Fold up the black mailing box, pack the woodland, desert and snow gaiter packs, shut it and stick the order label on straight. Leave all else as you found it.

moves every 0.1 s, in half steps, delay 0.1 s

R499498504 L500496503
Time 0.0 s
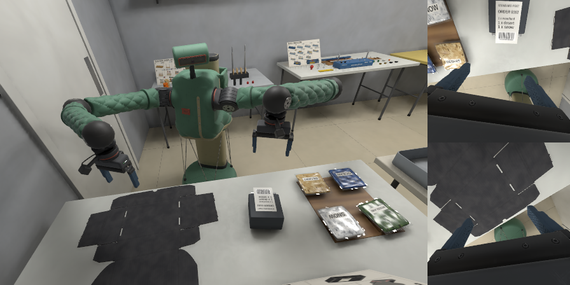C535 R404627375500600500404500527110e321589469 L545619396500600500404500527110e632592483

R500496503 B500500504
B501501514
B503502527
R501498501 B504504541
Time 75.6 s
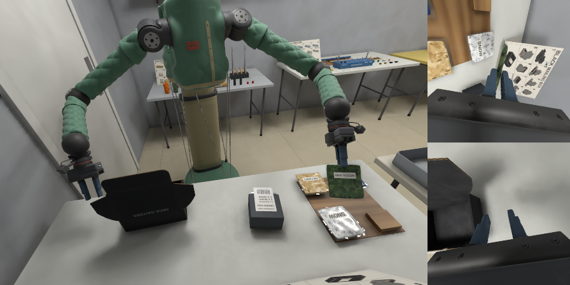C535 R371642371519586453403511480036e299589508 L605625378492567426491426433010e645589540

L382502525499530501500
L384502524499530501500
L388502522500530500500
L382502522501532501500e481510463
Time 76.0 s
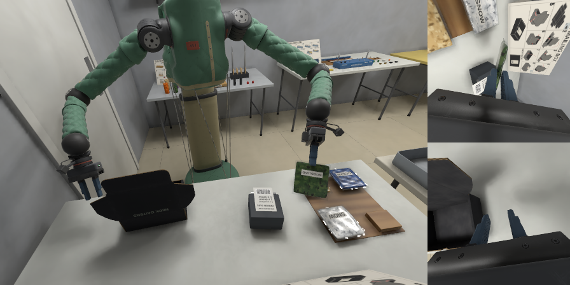C535 R371642371519586453403511480036e299589508 L577625383474567430475426438010e643591537

L385502522501530501500e481510460
L384500524500530500500e477514459
L386502524500530500500e472518457
L384500524500530500500e470516451
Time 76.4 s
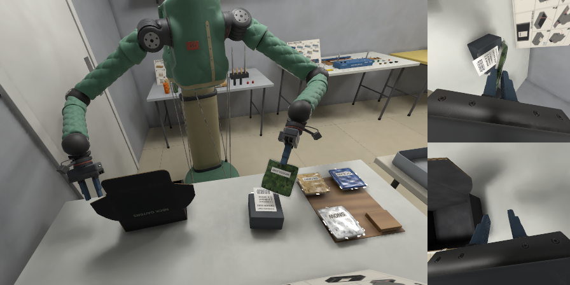C535 R371642371519586453403511480036e299589508 L552626387460568438462426444010e639594531

L385502525500530500500e468516450
L388502525501530501500e464516448
L388500522501528501500e460518444
L385500522500528500500e456518440
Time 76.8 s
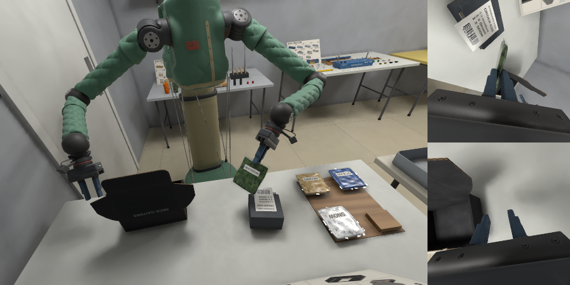C535 R371642371519586453403511480036e299588508 L527627392447568449451427453010e633597522

L384502524500530500500e451518438
L385500519500530500500e449516436
L384500515500528500500e442516431
L385500508500526500500e435516427
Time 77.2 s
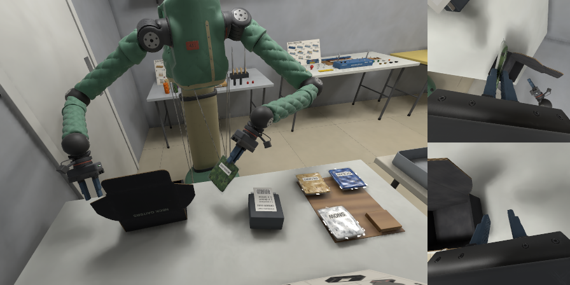C535 R371642371519586453403511480036e299589508 L505628395439568460443427463010e624600510

L390500498500522500500e429514427
L391500488500520500500e423512424
L389500480500518500500e415510421
L392498474500516500500e411506422
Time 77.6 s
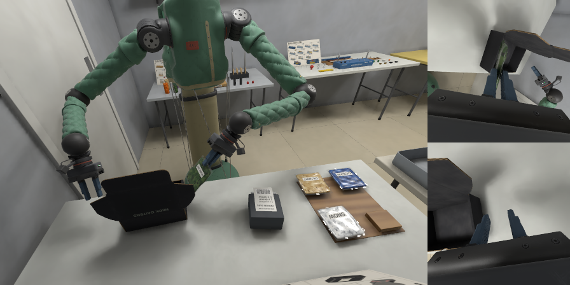C535 R371642371519586453403511480036e299589508 L478629394432568472436427475010e610603496

L393496470500514500500e406504426
L396498467500512500500e404500429
L394500466499512501500e399498430
L394500466499514501500e398494435
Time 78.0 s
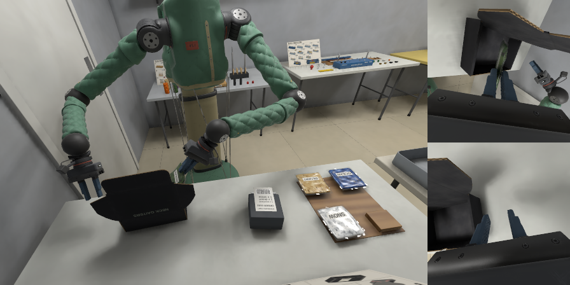C535 R371642371519586453403511480036e299588508 L454630387430569480434427481010e592604481

L397506469500512500500e395496440
L407528473500510500500e397504454
L420556480500506500500e404514473
L437578486e415524490
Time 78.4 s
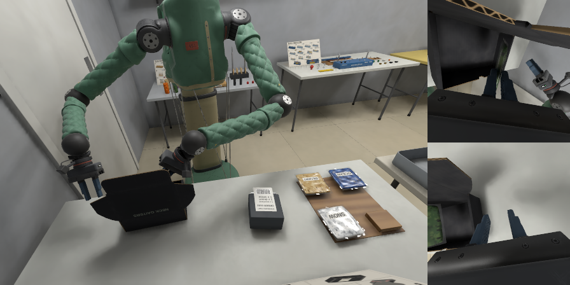C535 R371642371519586453403511480036e299589508 L433635380428568487433427487010e572604470

L453586492497500500500e428530500
L475580500e446528508
L489564503499500501540e460524511
L504546501498498507540e477526517
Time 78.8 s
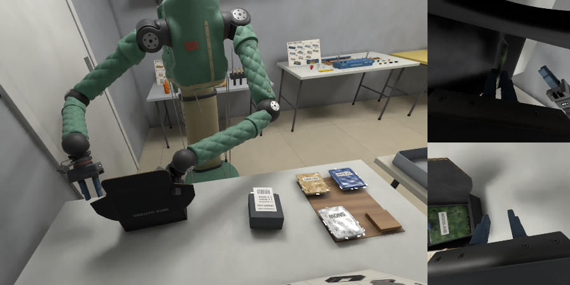C535 R371642371519586453403511480036e299589508 L424652378428568487433427488010e559609470

L508540503497498511540
L508536503500500497540
L503534503505500479530
L504534501506500469500
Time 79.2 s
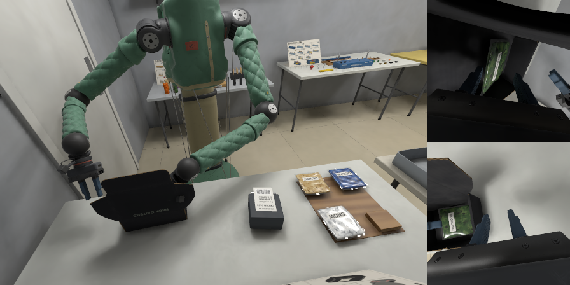C535 R371642372519586453403510480036e299589508 L424661378428568487433427488073e557614473

L510532504505500470500
L515510504503500480500
L517490506
L513484504
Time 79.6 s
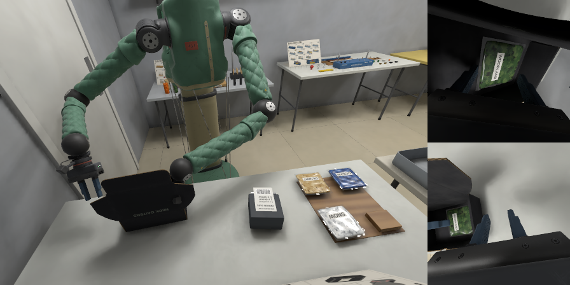C535 R371642371519586453403511480036e299589508 L426666379441580489422440486080e554609468

hold
hold
hold
hold
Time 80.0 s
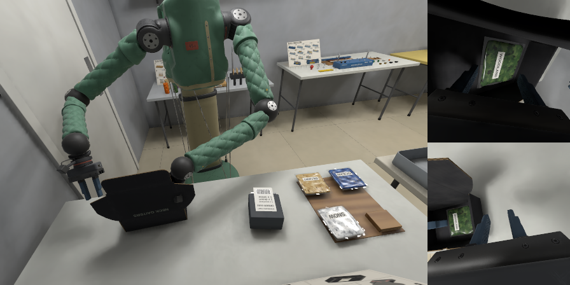C535 R371642371519586453403511480036e299589508 L427665379441580489422440486080e555608468

L515444504e513476485
L531394509e541460479
L556380515499496501500
L576406527499490501493
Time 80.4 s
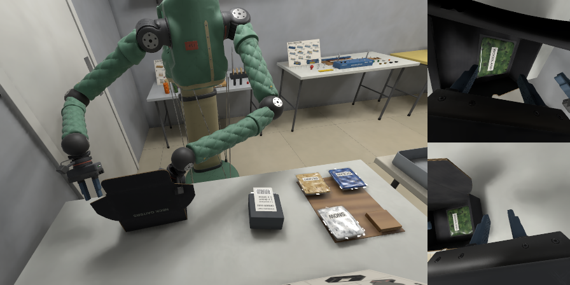C535 R371642371519586453403511480036e299588508 L431652379441580489422440485080e561604466

L598428536499480501500
L611450543497470503480e604502550
L618472547496460504500
L621484550496454504488
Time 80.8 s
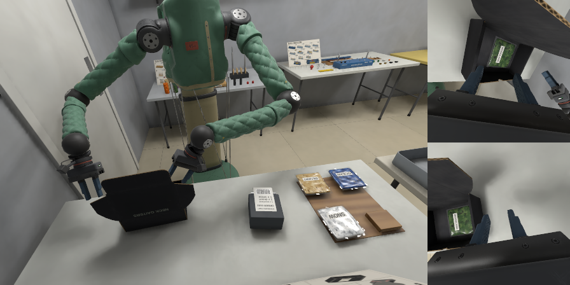C535 R371642371519586453403511480036e299588508 L449639385442579479425439476060e583602473

L621490550494452506500
L622492549494452506494e578532600
L618496547496456504500e569524597
L624500547494460503500e566520600
